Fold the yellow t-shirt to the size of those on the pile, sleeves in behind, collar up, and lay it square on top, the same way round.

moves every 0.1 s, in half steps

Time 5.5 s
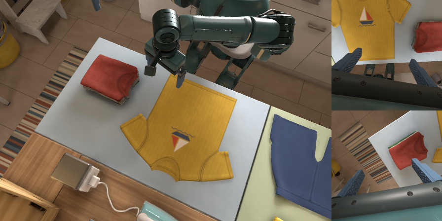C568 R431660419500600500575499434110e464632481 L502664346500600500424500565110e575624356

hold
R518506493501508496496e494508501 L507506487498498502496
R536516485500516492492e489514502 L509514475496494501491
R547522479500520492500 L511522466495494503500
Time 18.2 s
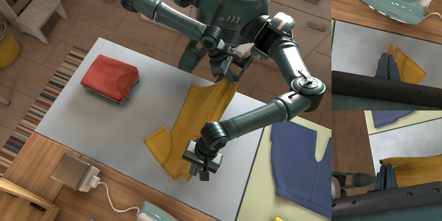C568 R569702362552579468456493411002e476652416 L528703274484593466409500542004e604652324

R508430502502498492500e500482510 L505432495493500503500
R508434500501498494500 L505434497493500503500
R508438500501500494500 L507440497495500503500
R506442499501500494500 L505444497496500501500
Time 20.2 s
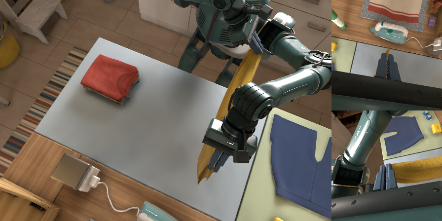C568 R576651360565570470458500409002e484640418 L534653271478585452409500542004e605636333

hold
hold
hold
hold
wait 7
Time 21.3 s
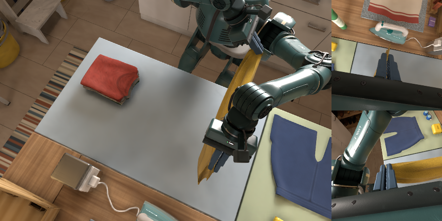C568 R576651360565570470458500409002e484640418 L534654271478585452409500542004e606636333

R495512505502500502500 L493512503
R490524510 L488524508
R483534513501500504500 L483532513
R479536514503500505500 L481534514
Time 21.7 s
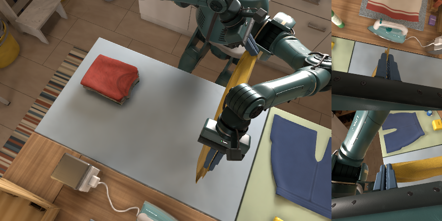C568 R573656362563571470458500409002e481642419 L531658273478585452409500542004e606637332

R476538516 L479538514502500500500
R475540513503500505500 L477538514504500503500
R473540515 L473538515503502505500
R470540518501500504500 L470538516503502505500
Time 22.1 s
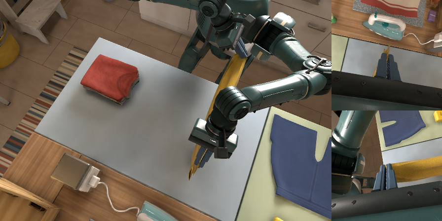C568 R568665365561573471458500409002e476645421 L526667276476585453410498543004e606639331

R465542520501500504500e469514522 L466542518
R463542519503500505500e469514522 L463542519502502502500
R463544519e467518524 L462544519503502505500
R462546519503498505500e467522524 L461544521
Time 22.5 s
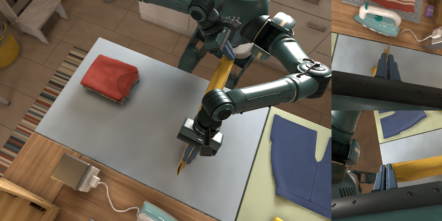C568 R560674369559575472457500410002e469648426 L518676280473585455410494543004e603641330

R459544520 L459544522504502503500
R457544522503500505500 L457544522504502503500e476506499
R457544522 L457544522503500505500
R459546522503500505500 L459546522501500504500
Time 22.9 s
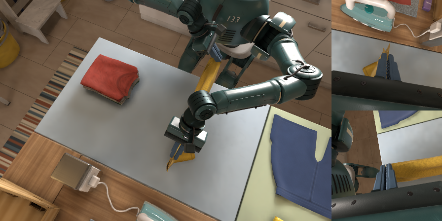C568 R551683374557577473458500409002e462653432 L509685285471586457410492544004e597643329

R459546522 L459546522501502504500
R457544522501500504500 L457544522503502505500
R457544522501500504500 L457542522
R459544522503500505500 L459542522504502503500
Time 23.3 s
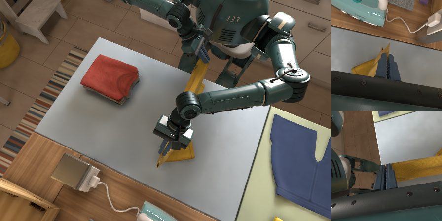C568 R542693379555579474458500409002e456659439 L500694289469586459411489544004e591646329

R459542520503500505500 L461544521503502505500
R459542520503500505500 L461542521
R461542521 L461542521501500504500
R461542521503500505500 L461540521501502504500
